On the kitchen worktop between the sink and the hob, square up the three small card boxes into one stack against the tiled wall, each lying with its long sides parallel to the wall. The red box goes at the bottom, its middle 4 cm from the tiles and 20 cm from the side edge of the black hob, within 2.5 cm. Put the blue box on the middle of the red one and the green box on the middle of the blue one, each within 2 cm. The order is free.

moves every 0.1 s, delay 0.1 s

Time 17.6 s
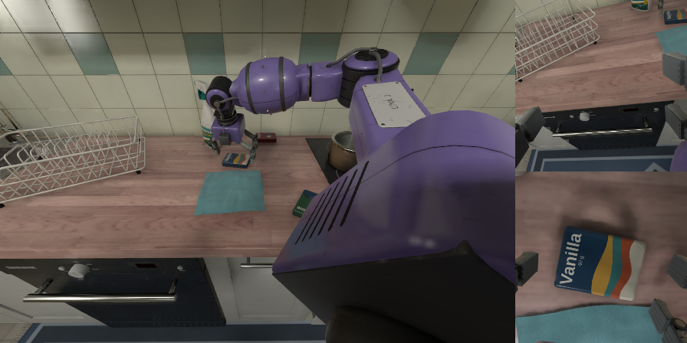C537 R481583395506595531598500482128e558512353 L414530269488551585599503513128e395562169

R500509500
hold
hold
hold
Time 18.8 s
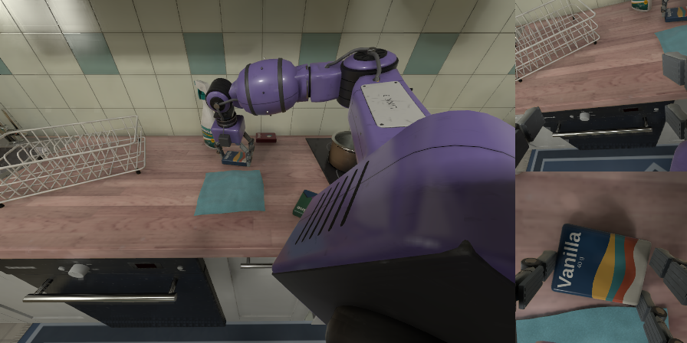C537 R481581395506595531598500482099e558512353 L414530269488551585599503512128e395562168

R500489500
R500495500
hold
hold
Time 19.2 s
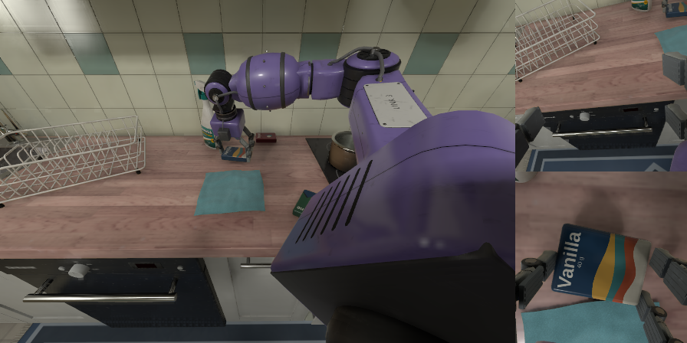C537 R481578395506595531598500482099e558512352 L414530269488551585599503512128e395562168

hold
R506490508500499500500
R513481516500497500500
R522478525500496500500e515502496
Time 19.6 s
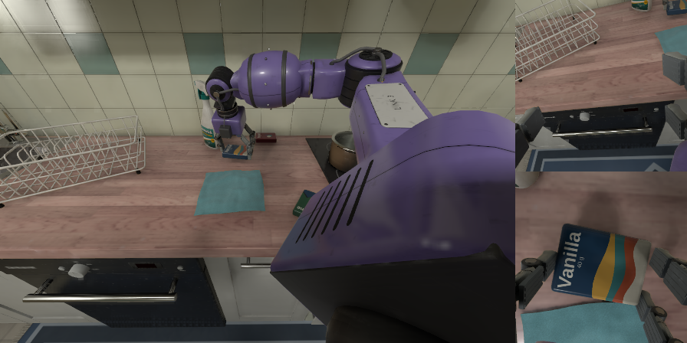C537 R484574398505595531599500484099e561513352 L414530269488551585599503512128e395562168

R528480532500496500500
R532485536500496500500
R531489538500495500500
R532495540501495500500
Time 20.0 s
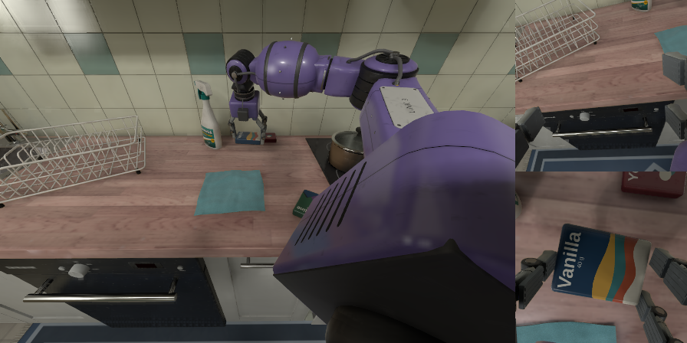C537 R497567413503595531600500491099e567514350 L414530269488551585599503512128e395562168

R530500541501495500500
R528505542501495500500
R524509543501496500500
R518513542501497500500
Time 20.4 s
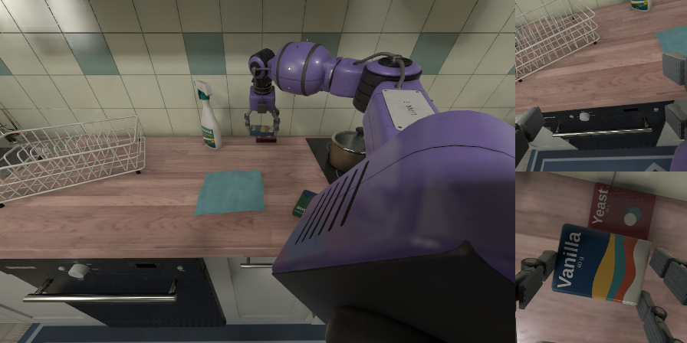C537 R509568432500595531600500498099e567515351 L414530269488551585599503512128e395562168

R512516539
R505517533
R501518525
R499517514
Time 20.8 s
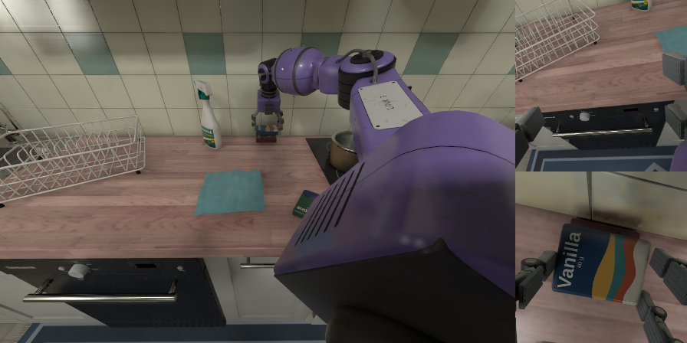C537 R513576446500595531600500500099e555512353 L414530269488552585599503513128e395562168

R499514506
R499509502
R499504500500500500529
hold
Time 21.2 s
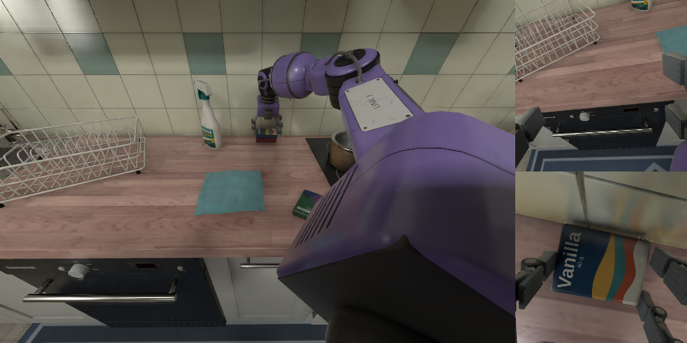C537 R513580448500595532600500499099e552512354 L414530269488551585599503513128e395562169

hold
hold
hold
hold
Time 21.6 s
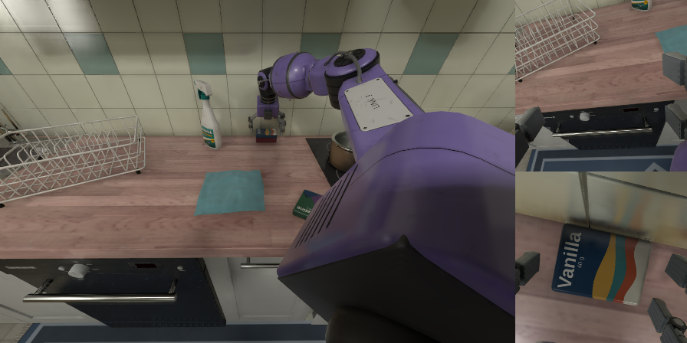C537 R513580447500595531600500499128e552512354 L414530269488551585599503513128e395562168

hold
hold
R501492489
R502483477500499500500
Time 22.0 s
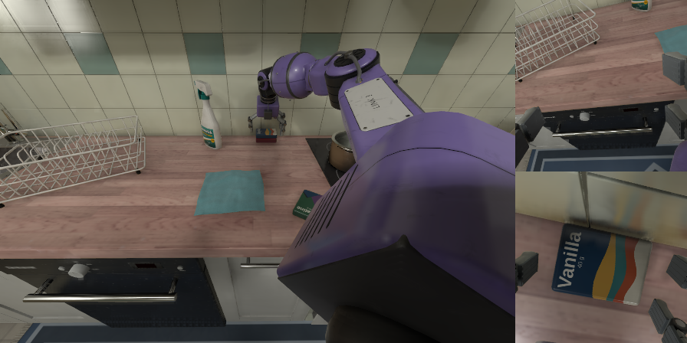C537 R513579445500595531600500499128e555512353 L414530269488552585599503512128e395562168

R505478466498496500500e540506491
R507478457495492500500e540508489
R509482452493489499500e538509488
R510486451492488499500
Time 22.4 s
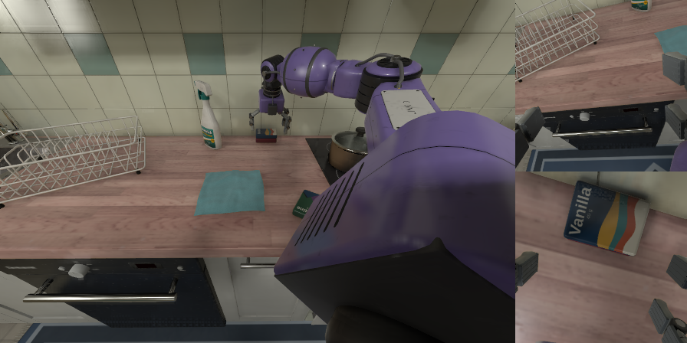C537 R516570428497596527599500510128e573516349 L414530269488552585599503512128e395562169

R511489450491487498500
R512491449490485498500
R512494448489485497500
R513496449489485497500
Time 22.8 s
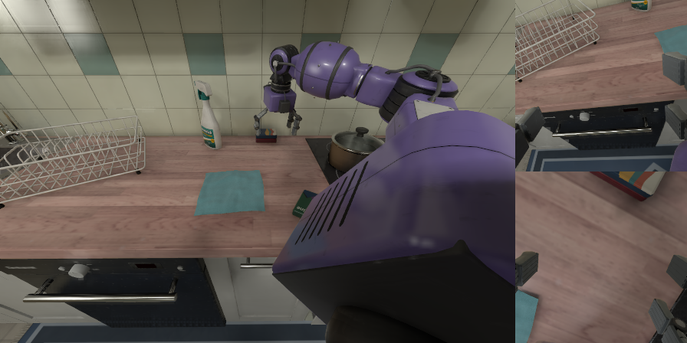C537 R520566409496599516596500528128e583520344 L414530269488551585599503512128e395562168

R513497449489484496500
R513499449490484496500e516503489
R513501450490484495500e516495487
R514502450490484494500e515492487
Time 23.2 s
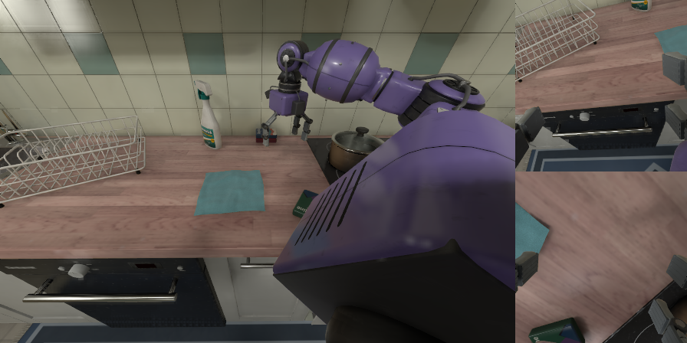C537 R526565385500600501586499552128e593523337 L414530269488552585599503512128e395562169

R513504450491485494500e514496488
R514506449491485494500e514501488
R515509449491485493500e513495487
R514511450492485493500e513490486
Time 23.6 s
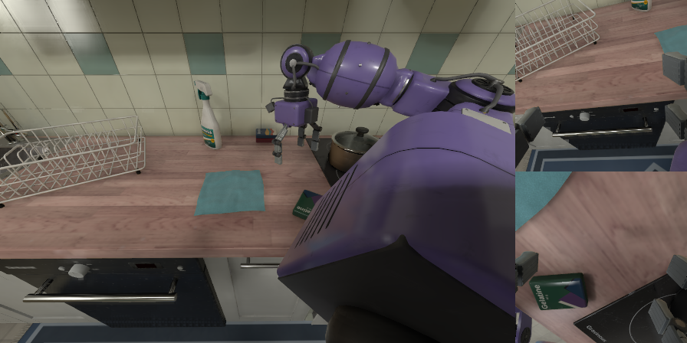C537 R531567366509599492573499568128e598522333 L414530269488552585599503512128e395562168

R514514451493486493500e510492488
R513517453493487494500e510497489
R512520459494488495500
R510522466495491495500
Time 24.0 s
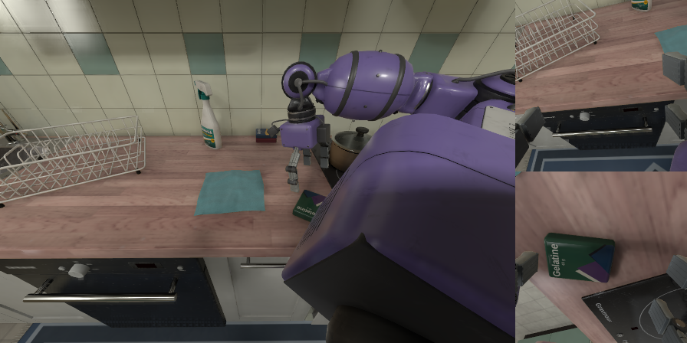C537 R538575343522597487556499583128e605520326 L414530269488552585599503512128e395562169

R506519477497495496500
R503515486498498498500
R501508493498499500500
R501502498
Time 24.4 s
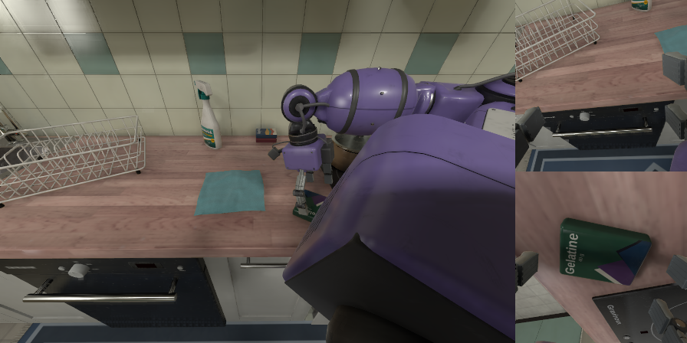C537 R539581336526595485552499586128e605520326 L414530269488552585599503512128e395562169

hold
R500500500
R500501500500500500484
R499506501
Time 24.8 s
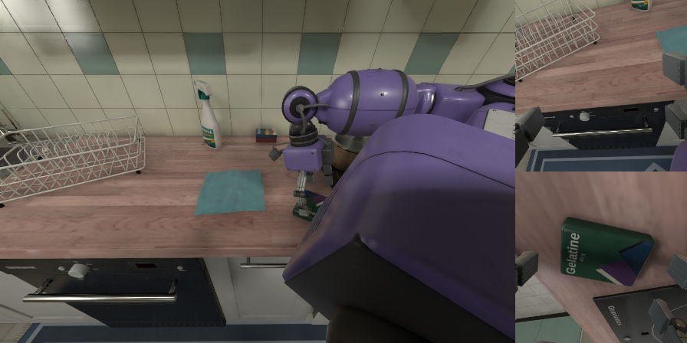C537 R540581336526595485552500586128e605520325 L414530269488551585599503512128e395562169

R499511501
R499511501
R499508501
hold
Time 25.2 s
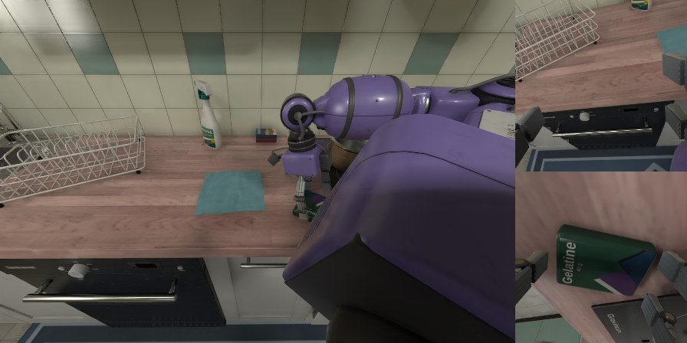C537 R539585337526595484552500586112e605521326 L414530269488552585599503512128e395562168

R500501500
R500500500500500501485
hold
hold
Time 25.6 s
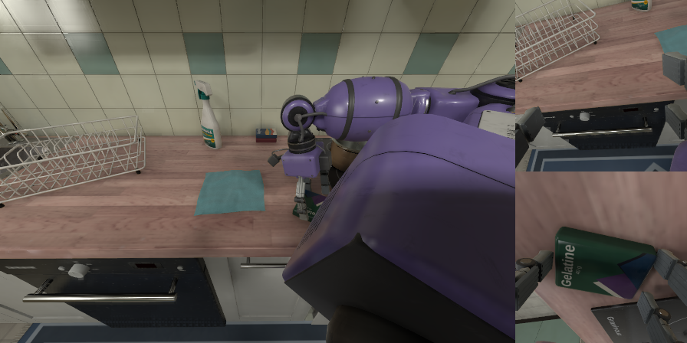C537 R539586337525595484552500586100e605521326 L414530269488551585599503512128e395562169

hold
R500499500
R500491500501500500497
R500484500
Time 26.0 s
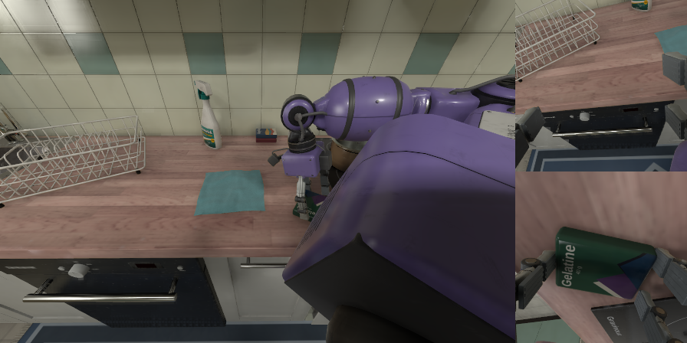C537 R539584337525596485552500586099e605521326 L414530269488552585599503512128e395562168

R500483499
R500486499
R500492500
hold
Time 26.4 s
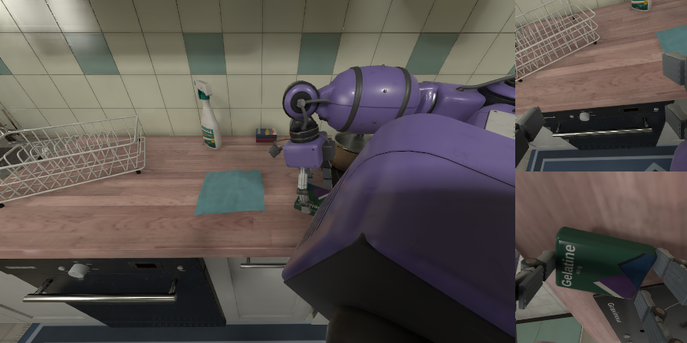C537 R539578337525596485552500586099e606521325 L414530269488551585599503512128e395562169

hold
R495493509499495499500
R489487518499489499500e486493515
R481485524500485500500e479492520
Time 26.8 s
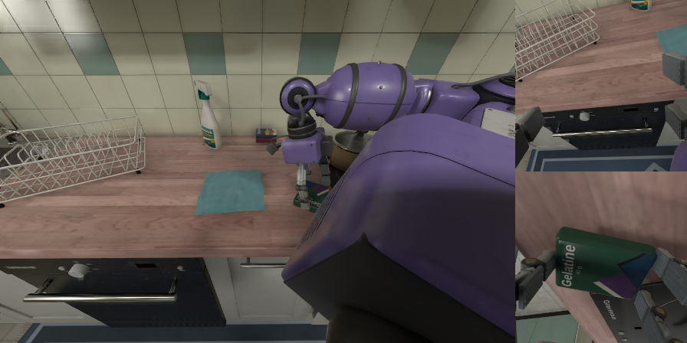C537 R537575340527595486545500589099e602520329 L414530269488551585599503513128e395562169

R476486526500483500500e474493523
R474488526500482500500e472494523
R474490525500482500500e473494520
R475491524500481500500e475493517
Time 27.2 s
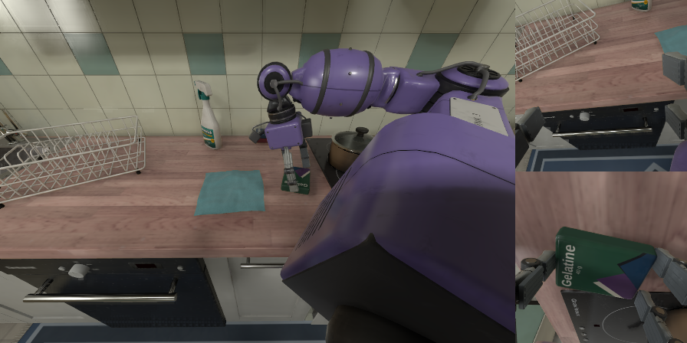C537 R527571350529595492523501597099e593518336 L414530269488551585599503513128e395562168

R475493524501481500500
R476494524501482500500
R477494524500482500500
R479494524500482501500
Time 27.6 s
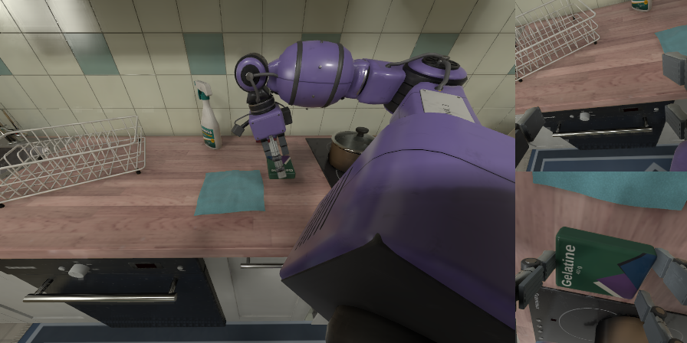C537 R516567362530595501491501600099e579514345 L414530269488552585599503513128e395562168

R480495525501482501500
R482496525501482500500
R483496526501482500500
R485496528500481501500
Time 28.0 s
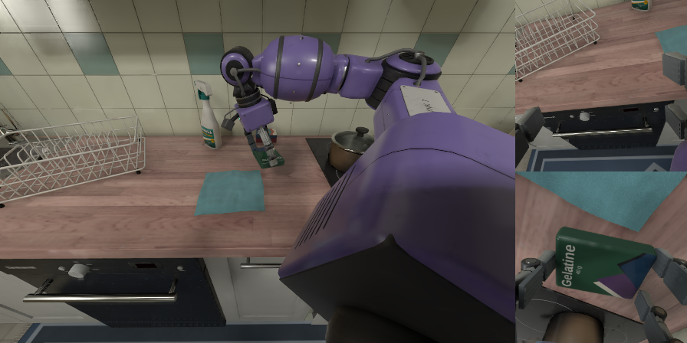C537 R507565373529595510464501593099e572513348 L414530269488552585599503513128e395562168

R487496529500481501500
R489497529501482500500
R491497530501482500500
R493498531501482500500
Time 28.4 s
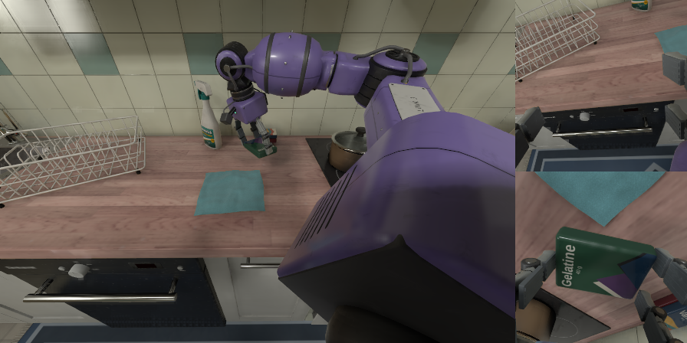C537 R502563386524595517440501580099e567512350 L414530269488551585599503513128e395562168

R496498532501482500500
R499499532500481501500
R501499532500481501500
R504499533501482500500
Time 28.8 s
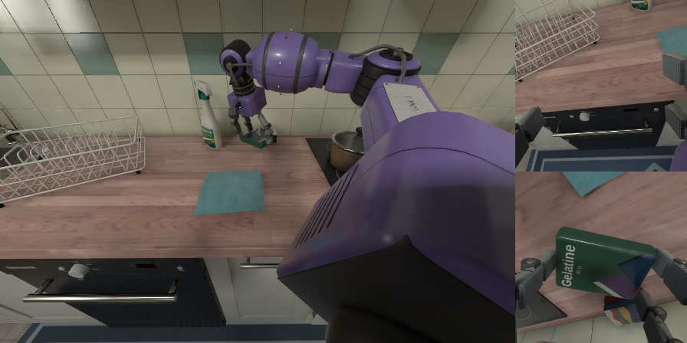C537 R501563400518596522420501560099e566512350 L414530269488551585599503512128e395562168

R505500533501482500500
R507501534501482501500
R509501534501482501500
R511502535501482500500
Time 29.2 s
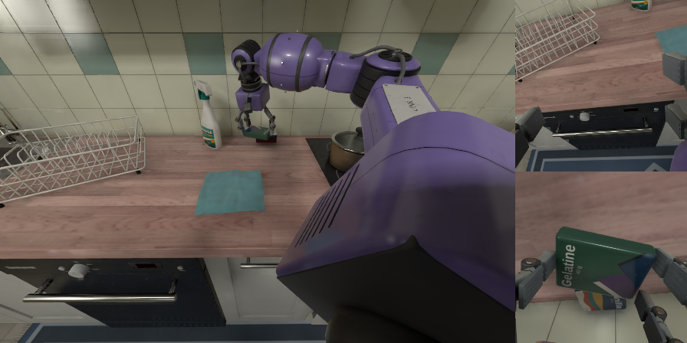C537 R504563415511596527406501535099e566513350 L414530269488551585599503512128e395562168

R511503535500482500500
R512504537500481500500
R513505539501482501500
R513509540501487501500
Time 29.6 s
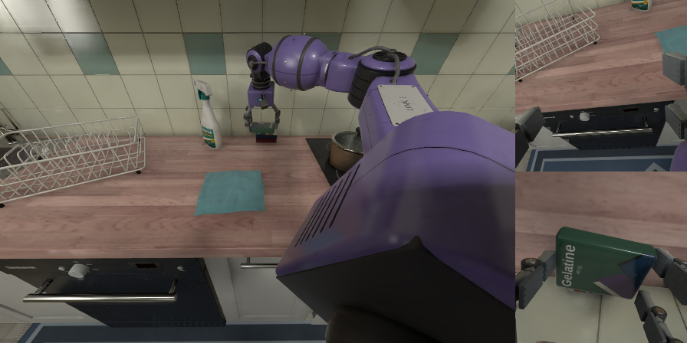C537 R509565431503596529400501508099e564513351 L414530269488551585599503512128e395562168

R511512540501492500500
R506515535501496500500
R503517527
R501517516501500500500
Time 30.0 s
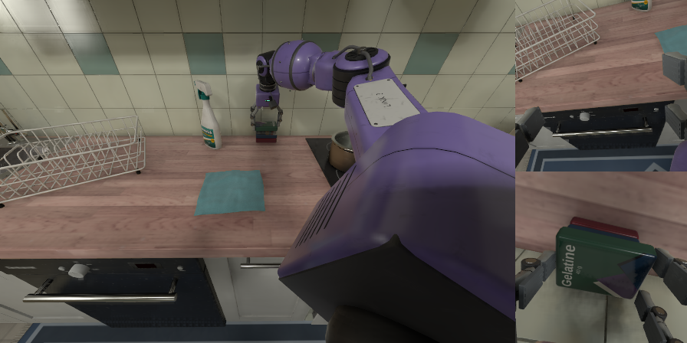C537 R513571446501596529400501500099e552511354 L414530269488552585599503513128e395562168

R501515507
R501509502
R500504500501500500529
R500503500500500500500
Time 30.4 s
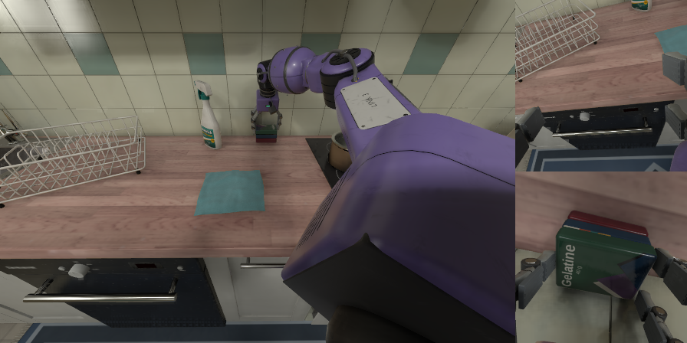C537 R513575448500595530400501500099e550512354 L414530269488551585599503513128e395562169

hold
hold
hold
hold
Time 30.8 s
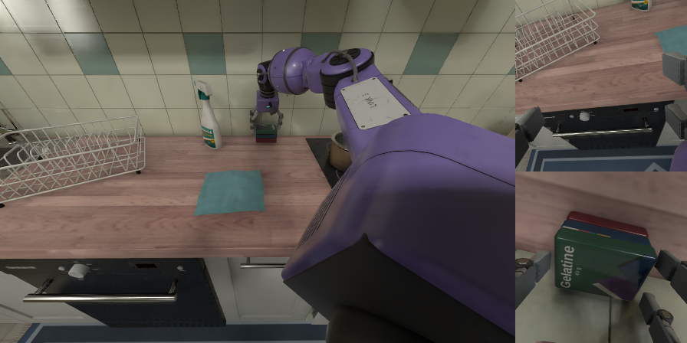C537 R513575448501596529400501500125e549512354 L414530269488552585599503512128e395562168

hold
hold
hold
hold
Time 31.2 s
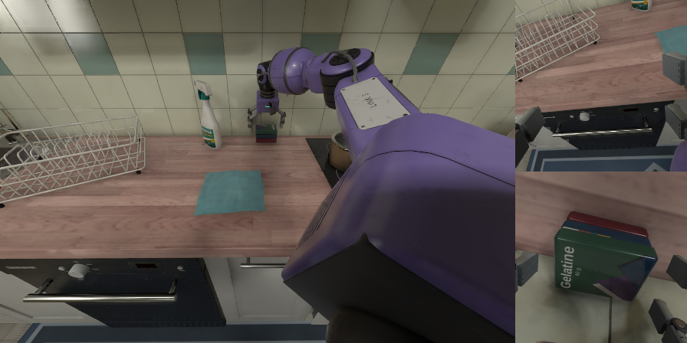C537 R513575448501596529400501500128e549512354 L414530269488551585599503512128e395562168

R500488492
R500477483
R500470472
R500468465
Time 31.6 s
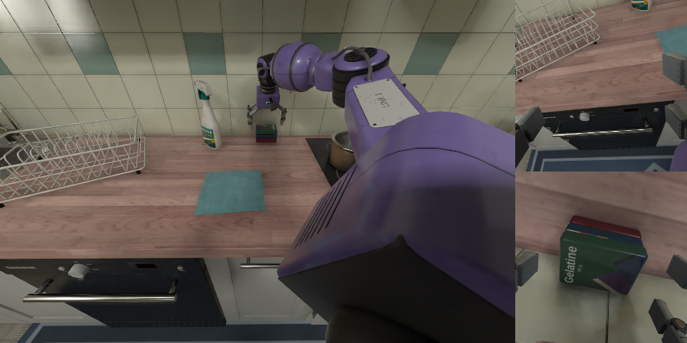C537 R513567441501595530400501500128e559512352 L414530269488551585599503512128e395562168

R500470463
R500475464
R500481470
R500487477
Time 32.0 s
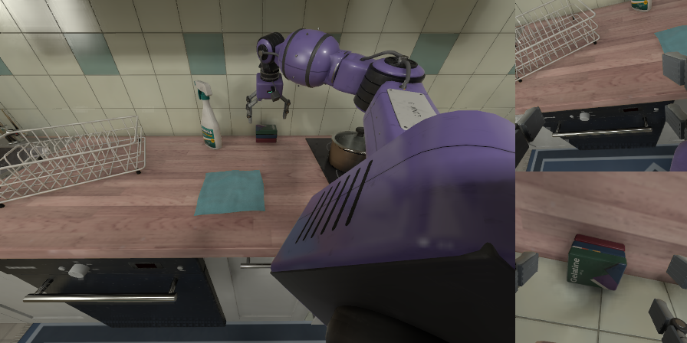C537 R512556426500595531400500500128e571516350 L414530269488551585599503512128e395562169

R500494488
R500499496
hold
hold
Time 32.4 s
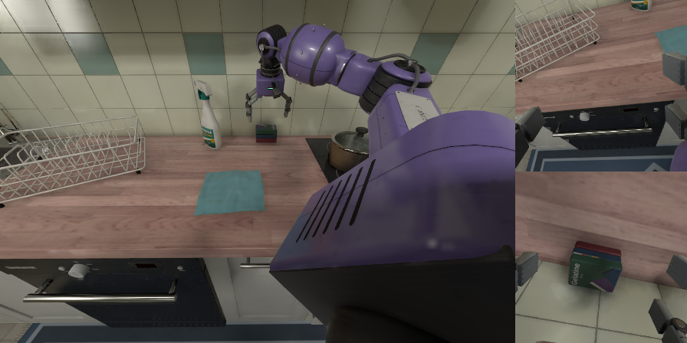C537 R513554423501595530400501500128e572516349 L414530269488552585599503512128e395562168

hold
hold
hold
hold
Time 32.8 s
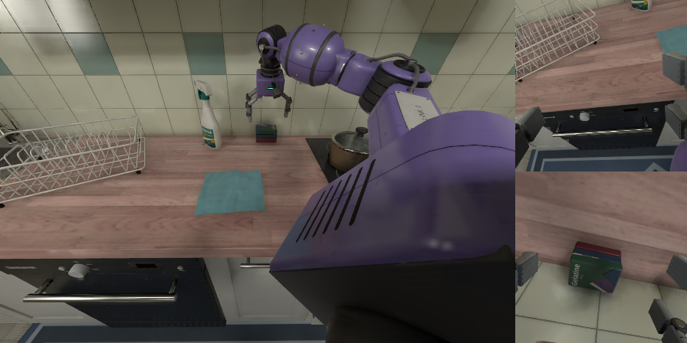C537 R513554423501596529400501500128e572516349 L414530269488551585599503512128e395562168

hold
hold
hold
hold
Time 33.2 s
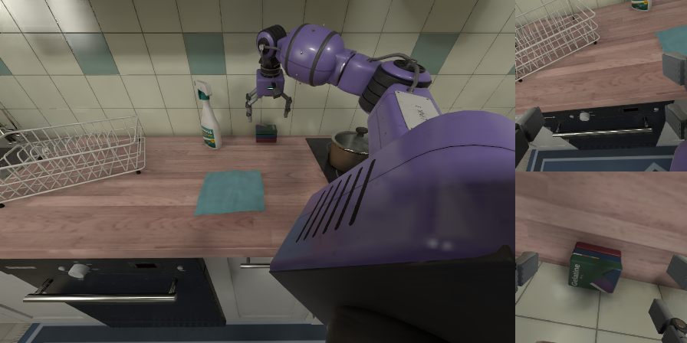C537 R513554423501596529400501500128e572516349 L414530269488551585599503512128e395562168

hold
hold
hold
hold
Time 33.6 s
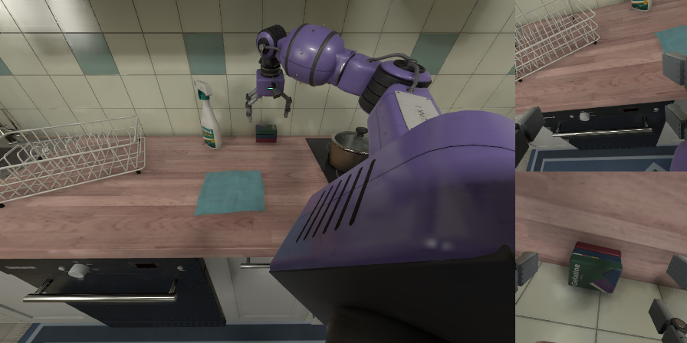C537 R513554423501596529400501500128e572516349 L414530269488551585599503512128e395562168

done
